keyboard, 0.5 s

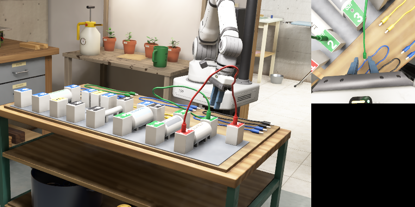R 248 462 1633, -16 99 2, -33 -8 94, 28. Base. Camera 1424, 2 28 96, 100 -6 0

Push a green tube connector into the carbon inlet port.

> a2 f28 w9 k1 e2 l9
